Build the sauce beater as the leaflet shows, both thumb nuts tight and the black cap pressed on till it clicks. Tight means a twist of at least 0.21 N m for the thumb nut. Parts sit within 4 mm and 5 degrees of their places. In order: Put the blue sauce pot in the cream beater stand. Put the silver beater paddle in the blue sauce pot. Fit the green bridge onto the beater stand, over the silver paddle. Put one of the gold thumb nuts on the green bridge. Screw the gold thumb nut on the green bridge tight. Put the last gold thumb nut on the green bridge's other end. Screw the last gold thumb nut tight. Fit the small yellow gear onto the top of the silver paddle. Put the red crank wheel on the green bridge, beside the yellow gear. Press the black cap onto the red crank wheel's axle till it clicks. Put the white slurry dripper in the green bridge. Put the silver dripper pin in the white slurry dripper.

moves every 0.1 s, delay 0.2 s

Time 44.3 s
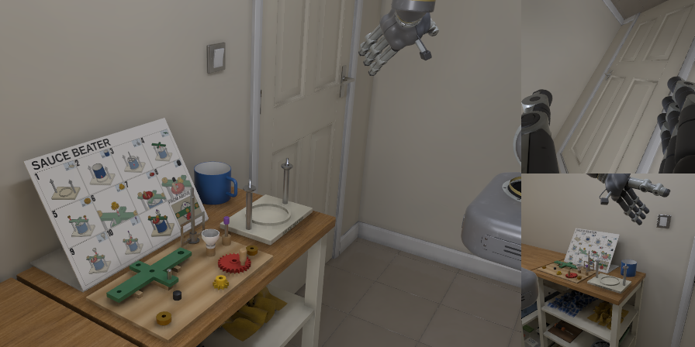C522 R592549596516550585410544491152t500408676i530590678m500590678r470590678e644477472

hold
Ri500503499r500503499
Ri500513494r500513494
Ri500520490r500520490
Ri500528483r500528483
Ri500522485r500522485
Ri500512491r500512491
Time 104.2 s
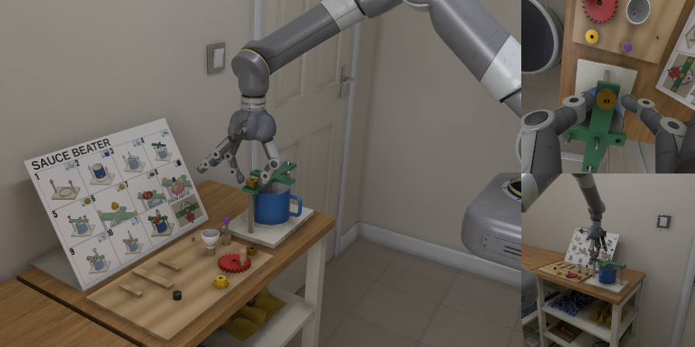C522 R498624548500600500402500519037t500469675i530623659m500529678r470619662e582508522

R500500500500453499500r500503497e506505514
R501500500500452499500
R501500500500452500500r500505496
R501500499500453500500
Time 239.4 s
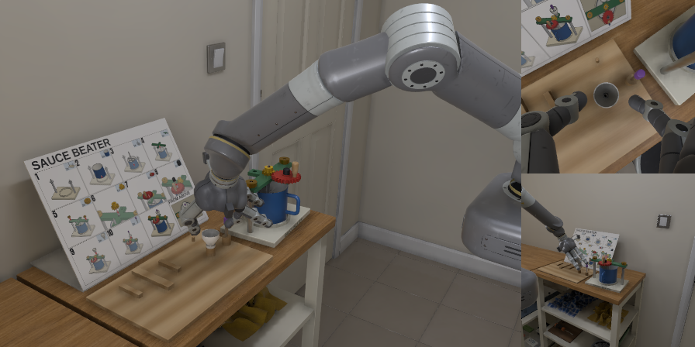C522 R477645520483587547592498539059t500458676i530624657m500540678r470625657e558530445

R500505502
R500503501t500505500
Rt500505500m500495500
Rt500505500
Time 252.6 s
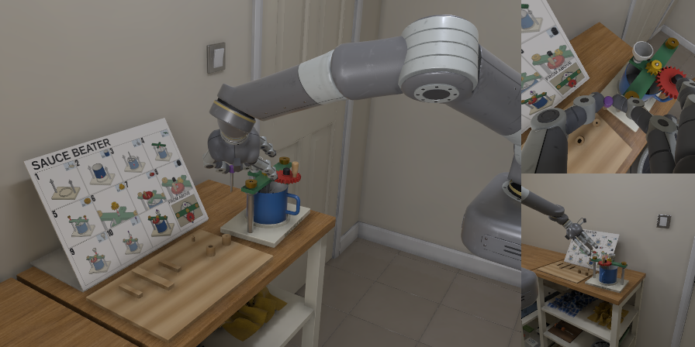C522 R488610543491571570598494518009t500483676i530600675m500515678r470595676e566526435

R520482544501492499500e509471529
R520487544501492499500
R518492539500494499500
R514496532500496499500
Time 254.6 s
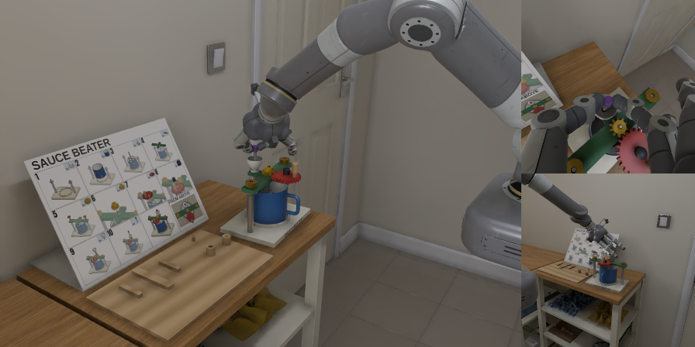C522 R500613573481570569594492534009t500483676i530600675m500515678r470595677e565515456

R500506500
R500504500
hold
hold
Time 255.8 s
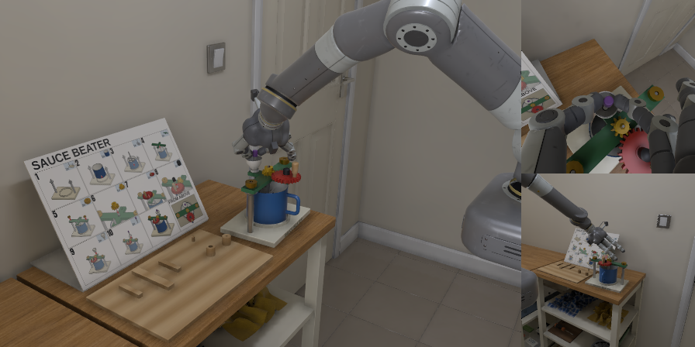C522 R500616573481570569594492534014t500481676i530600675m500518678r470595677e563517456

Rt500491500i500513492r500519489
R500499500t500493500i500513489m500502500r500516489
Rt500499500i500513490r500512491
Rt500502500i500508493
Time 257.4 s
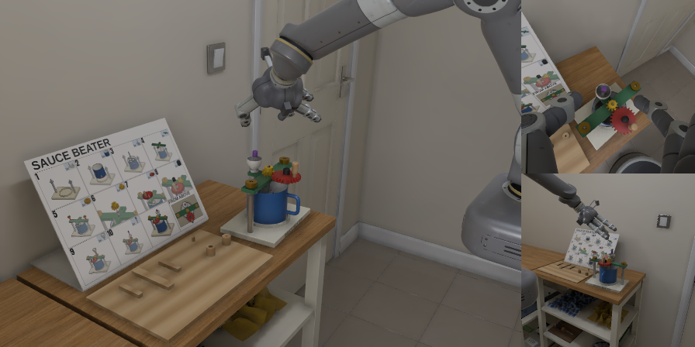C522 R506586557480570568593493535077t500449676i530624657m500549678r470625657e584500445

R500496498e502499498
Re500501499
hold
hold
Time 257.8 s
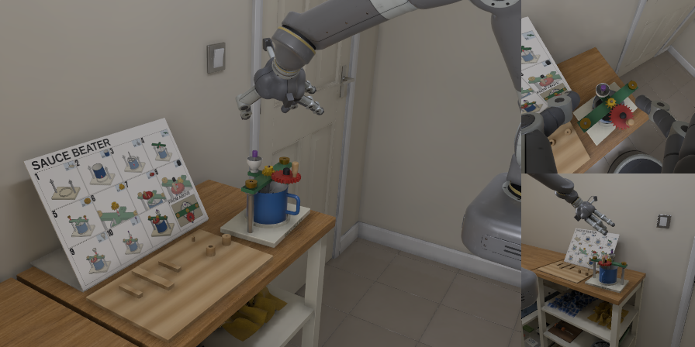C522 R506583556480570568593492535079t500448676i530624657m500550678r470625657e586500444

hold
hold
hold
hold
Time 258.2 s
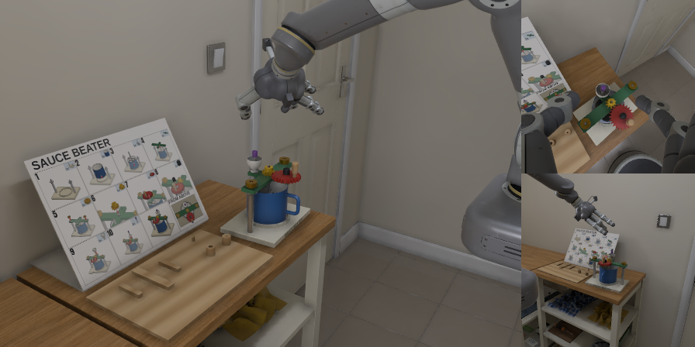C522 R506583556481570568594492535079t500448676i530624657m500550678r470625657e586500444

hold
hold
hold
hold
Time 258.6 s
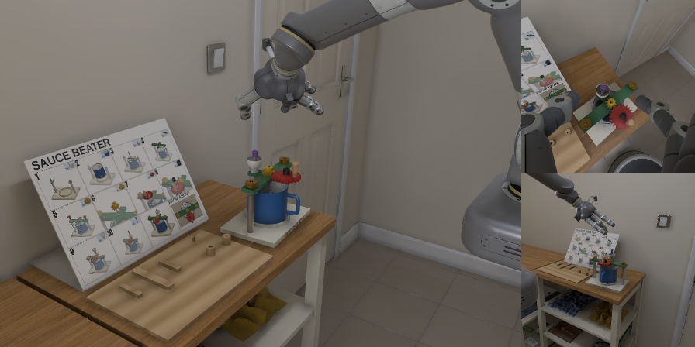C522 R506583556481570568593492535079t500448676i530624657m500550678r470625657e586500444

done
